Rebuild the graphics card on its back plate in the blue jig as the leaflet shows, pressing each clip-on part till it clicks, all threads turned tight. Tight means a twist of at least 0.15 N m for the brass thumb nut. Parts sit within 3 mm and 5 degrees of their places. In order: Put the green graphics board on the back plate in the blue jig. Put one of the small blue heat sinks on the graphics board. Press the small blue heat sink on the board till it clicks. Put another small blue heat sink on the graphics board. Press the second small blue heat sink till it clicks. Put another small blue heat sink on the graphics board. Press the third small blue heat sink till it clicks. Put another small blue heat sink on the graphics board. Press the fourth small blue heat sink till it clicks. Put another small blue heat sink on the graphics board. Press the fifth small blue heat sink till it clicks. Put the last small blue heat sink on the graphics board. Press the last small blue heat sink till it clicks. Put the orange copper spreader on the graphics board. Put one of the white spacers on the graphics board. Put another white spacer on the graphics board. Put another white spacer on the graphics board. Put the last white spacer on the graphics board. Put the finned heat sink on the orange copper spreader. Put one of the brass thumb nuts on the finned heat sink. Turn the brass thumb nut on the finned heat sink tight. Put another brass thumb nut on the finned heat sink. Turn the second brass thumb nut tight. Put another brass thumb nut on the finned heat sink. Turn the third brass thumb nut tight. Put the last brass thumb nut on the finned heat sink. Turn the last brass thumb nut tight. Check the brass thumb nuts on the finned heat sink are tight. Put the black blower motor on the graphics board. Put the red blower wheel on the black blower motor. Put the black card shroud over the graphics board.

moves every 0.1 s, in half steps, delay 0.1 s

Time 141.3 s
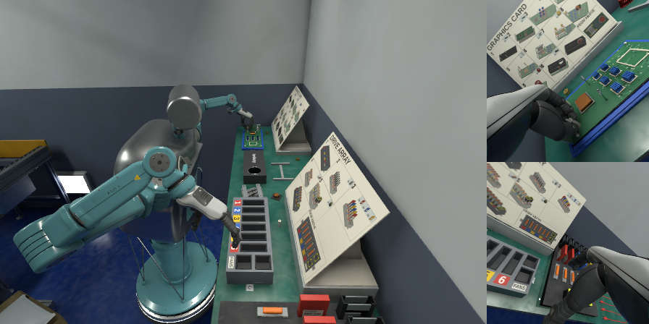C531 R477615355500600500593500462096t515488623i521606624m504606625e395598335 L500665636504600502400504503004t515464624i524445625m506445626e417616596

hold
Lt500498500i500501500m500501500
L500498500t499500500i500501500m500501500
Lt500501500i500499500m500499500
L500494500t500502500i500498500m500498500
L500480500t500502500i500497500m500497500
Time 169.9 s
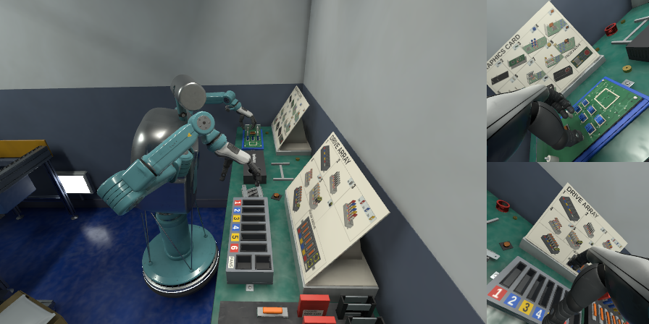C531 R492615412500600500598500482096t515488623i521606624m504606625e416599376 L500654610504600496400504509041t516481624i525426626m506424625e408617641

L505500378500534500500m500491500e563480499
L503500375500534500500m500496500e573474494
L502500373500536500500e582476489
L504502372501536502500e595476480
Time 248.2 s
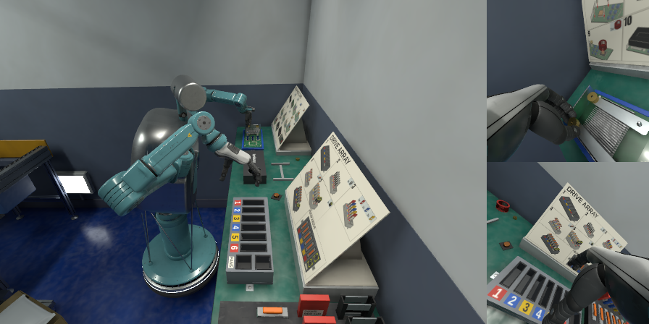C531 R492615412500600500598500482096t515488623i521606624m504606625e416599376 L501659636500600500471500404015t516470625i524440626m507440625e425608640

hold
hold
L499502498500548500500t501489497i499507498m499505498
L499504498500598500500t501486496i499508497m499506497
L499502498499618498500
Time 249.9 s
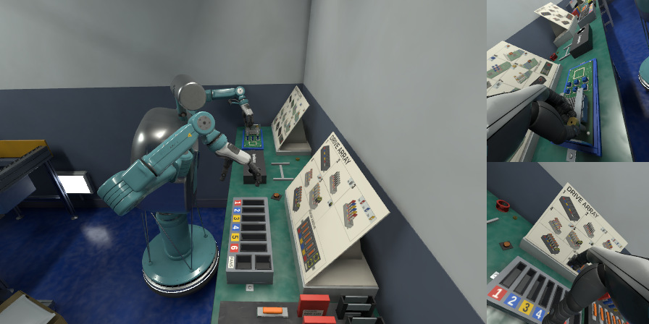C531 R492615412500600500598500482096t515488623i521606624m504606625e416599376 L501659636500600499442500581014t516469624i524440626m506440624e421612641

hold
L500498500500498500500t500490497i499506498m500504498
L497496499500490500500t500497500i500502500m500501500
L497496499500452500500t500501500i500499500m500499500
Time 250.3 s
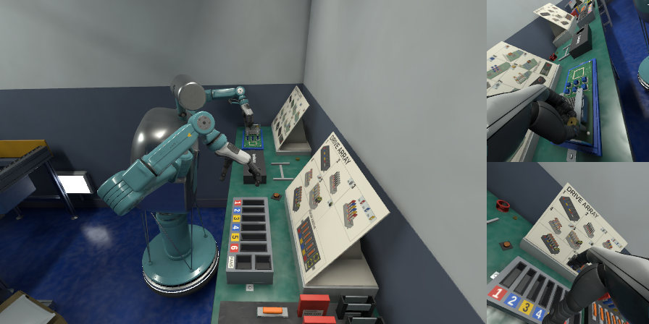C531 R492615412500600500598500482096t515488623i521606624m504606625e416599376 L500659636500600500441500581014t516469624i524440626m506440625e421612641

L498494501501414502500t500501500i500498500m500499500
L500492500500398500500t501502500i500498500m500498500
L502492499501398497500t501502500i500497500m500499499
L500496500499400498500t500503500i500497500m500497499
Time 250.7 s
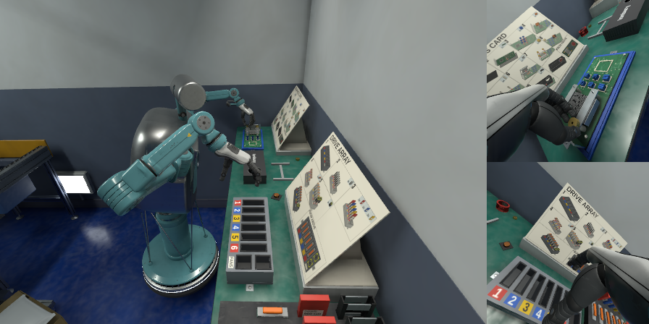C531 R492615412500600500598500482096t515488623i521606624m504606625e416599376 L500658636499600500406499535019t516471625i524438626m506437625e410615641

L500496500499400498500i500497500
L501500497500398500500t500501500i500497500
L502500499500394500500m500499501
L503500501500390500500
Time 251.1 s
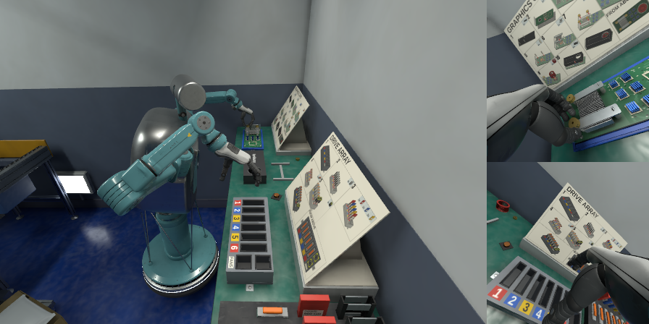C531 R492615412500600500598500482096t515488623i521606624m504606625e416599376 L500658636499600499411499455024t516473625i524434626m506435624e407616641

Re501500502 L503498501502384499500e578462498
L502500499502380499500m501499500
L499496503503376501500t499500500
L498502501501376502500e614458472
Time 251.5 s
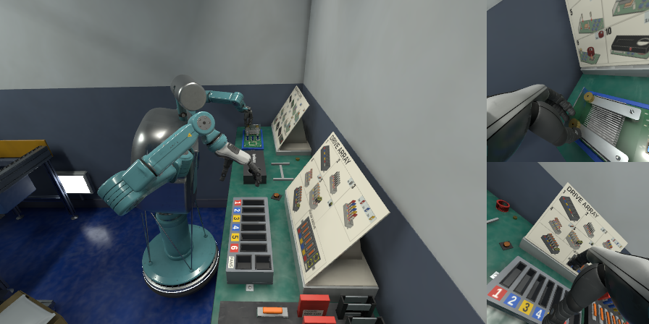C531 R492615412500600500598500482096t515488623i521606624m504606625e416599376 L501658636501600499464500407025t516473625i524434626m506434625e420611641

L501504502501376502500
L500508500501378502500e599472460
L499508498499412503500e567476468
L500502500501458502500e534490483
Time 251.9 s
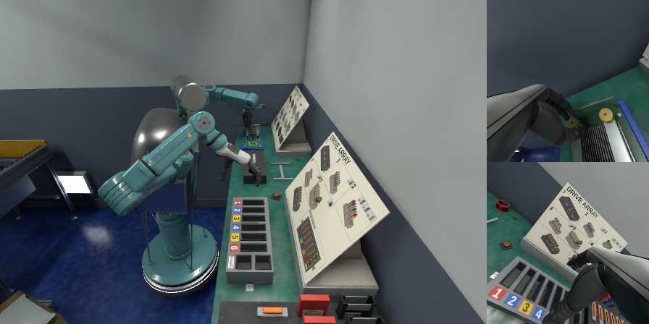C531 R492615412500600500598500482096t515488623i521606624m504606625e416599376 L501659636501600500547500412025t515473625i524435626m507433625e441604634

Li499499500
hold
Li500498500
Lt500495500i500504500m500504500
L500502500t500494500i501505500m500505500
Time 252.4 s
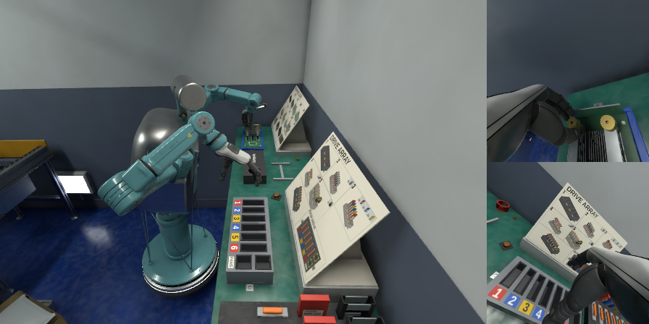C531 R492615412500600500598500482096t515488623i521606624m504606625e416599376 L501659636500600501555500417025t515473625i523435625m507433625e445603632

L500504500500502500500t500494500i500505500
L500504500500510500500t500499500i500506500m500505500
L500502500500528500500t501496498i499502499m500501499
L500502500498568501500t501490497i499504498m499503498
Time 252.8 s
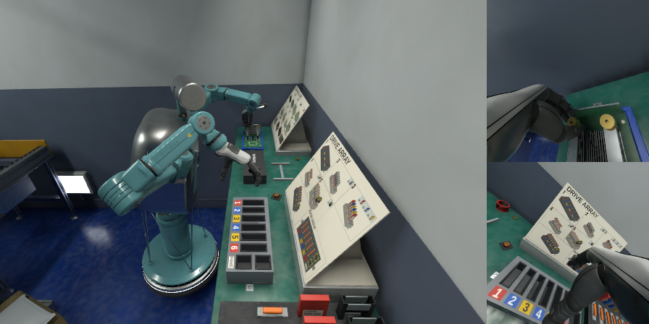C531 R492615412500600500598500482096t515488623i521606624m504606625e416599376 L501659636500600501551500414017t515470625i524439626m507438626e444603633

L500502500498602501500t501485495i499505497m499504497e423508533
L497500499499618498500m499505498
L497500499499620498500
L498500501500620500500t499487497
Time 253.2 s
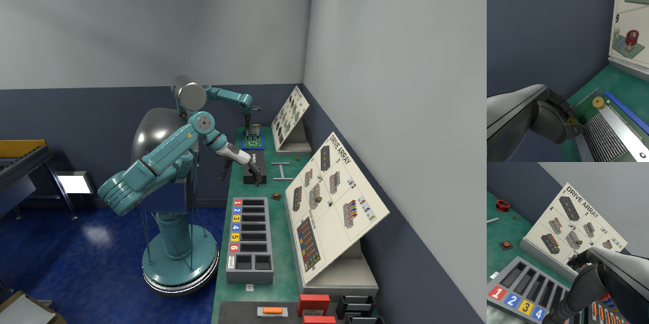C531 R492615412500600500598500482096t515488623i521606624m504606625e416599376 L501660636500600499493499400014t516468624i524440625m506438624e431605638

L498498501500620500500t499488497i499506499
L498498501499616498500
L499500503499612498500
L501500502499606498500
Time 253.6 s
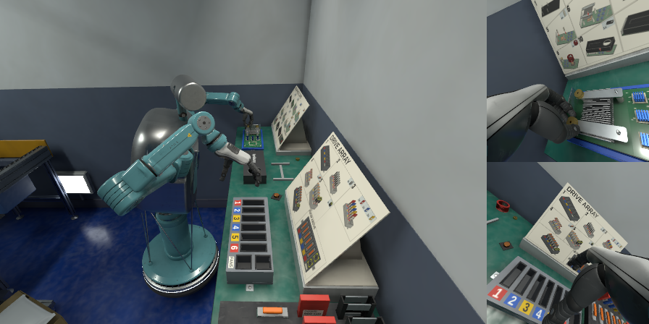C531 R492615412500600500598500482096t515488623i521606624m504606625e416599376 L500660636499600499420499440014t516467624i524439625m506438625e410615642

L501500502499602498500
L501500502499602498500t498488496m501506498
L501500502497602499500
L501500502497602499500
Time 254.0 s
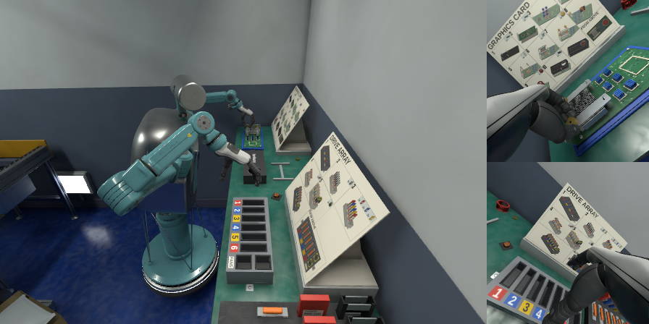C531 R492615412500600500598500482096t515488623i521606624m504606625e416599376 L500660636499600500401499510014t516467624i524440625m506438625e405618641

L501500502499604498500
L503498501499600498500e580466497
L503498501498566501500
L502498499500526500500
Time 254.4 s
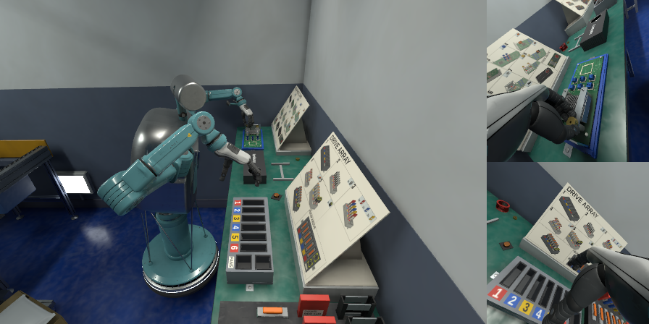C531 R492615412500600500598500482096t515488623i521606624m504606625e416599376 L500660636500600500438500578014t515468624i524440625m507438625e420612641

hold
L502498499500500500500
hold
hold
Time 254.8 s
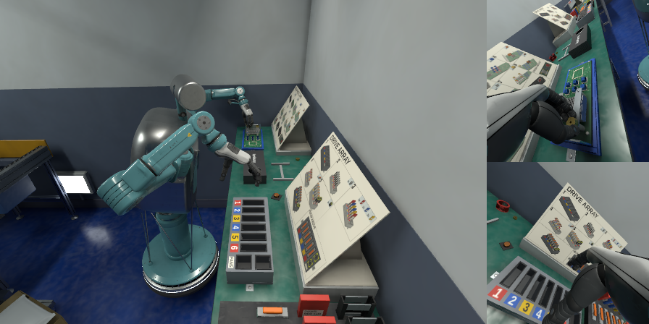C531 R492615412500600500598500482096t515488623i521606624m504606625e416599376 L500660636500600500442500581014t515468624i524440625m507438625e421612641

L502498499500498500500t499494498i499502499m500503499
L502496499500490500500t500499500i500501500m500501500
L500494500501452502500t500501500i500499500m500499500
L500492500501414502500t500501500i500498500m500498500
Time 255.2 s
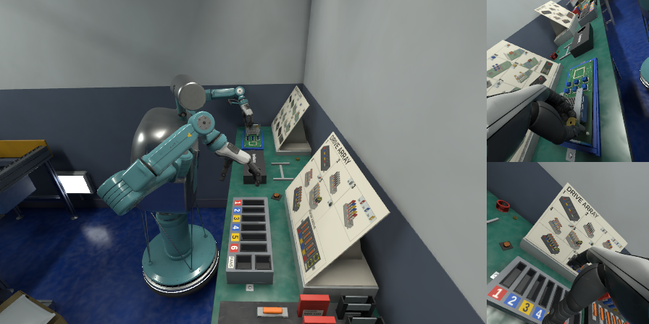C531 R492615412500600500598500482096t515488623i521606624m504606625e416599376 L500659636499600500437500577016t515470625i524440625m507437625e420612641

L500492500500396500500t500501500i500497500m500498500
L500494500499396498500t500503500i500497500m500497500
L500496500499396498500i500497500
L502498499499396498500m500499500
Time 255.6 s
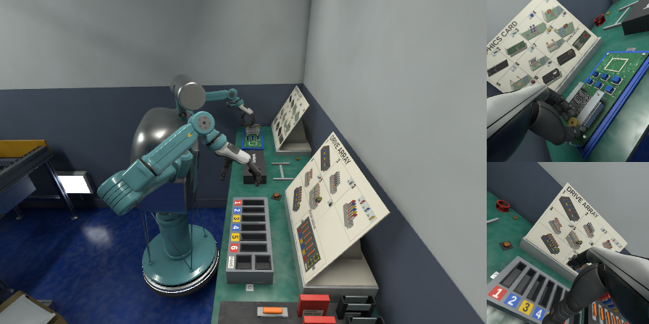C531 R492615412500600500598500482096t515488623i521606624m504606625e416599376 L500658636499600500400499507022t515472625i524436626m507433625e406617641

L502500499499396498500i500498500
L502500499500394500500
L501498502500390500500
Re501500502 L501500502502384499500e580460497
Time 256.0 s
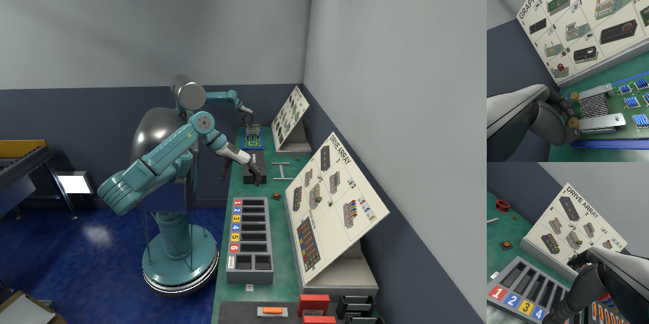C531 R492615412500600500598500482096t515488623i521606624m504606625e416599376 L500658636500600499423499436024t515473624i524434626m507434625e411615641

L501500502500380500500
L502498504501376502500m499500500
L500502500501376502500e618458471
L500504500502376504500
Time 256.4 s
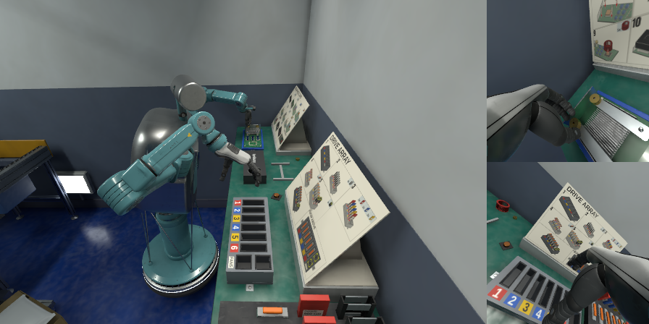C531 R492615412500600500598500482096t515488623i521606624m504606625e416599376 L501658636501600499488499401024t515473624i524434626m507434625e426608640

L500506500501380502500e597476461
L499508498499416503500e565480469
L500502500501462502500e528484484
hold
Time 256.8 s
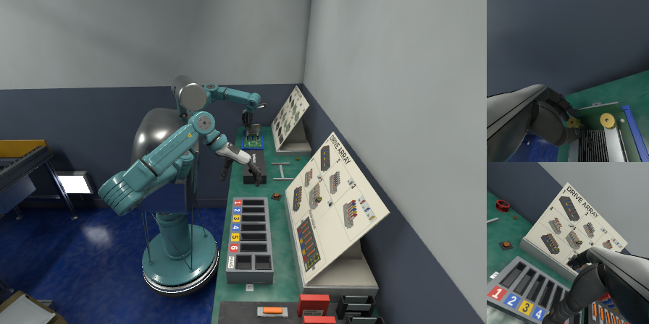C531 R492615412500600500598500482096t515488623i521606624m504606625e416599376 L501659636501600500554500416024t515473624i524435625m506434625e444603633

hold
hold
L500502500t500495500i500505500m500505500
L500504500500502500500
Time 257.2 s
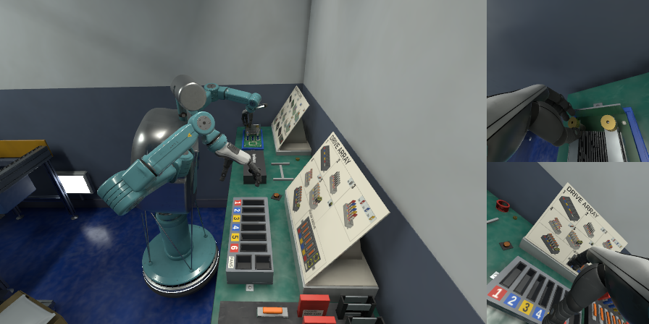C531 R492615412500600500598500482096t515488623i521606624m504606625e416599376 L501659636501600500555500417024t515473624i524435625m506434625e445602632

L500504500500508500500t500495500i500505500m500505500
L498502501500522500500t501500500i500505500m500506500
L498502501498558501500t501496499i499502499m500502499
L500502500498596501500t501490497i499504498m500503498
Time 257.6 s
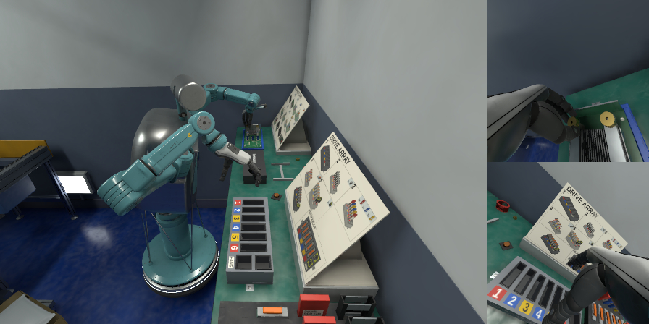C531 R492615412500600500598500482096t515488623i521606624m504606625e416599376 L501659636501600500545500411016t515470625i525439626m506439626e444602633

L500500500500616500500t500485495i498505497m500503497
L499500498499620498500i499506498e394534535
L500500500499620498500i499507498m500504498
L500498500499620498500
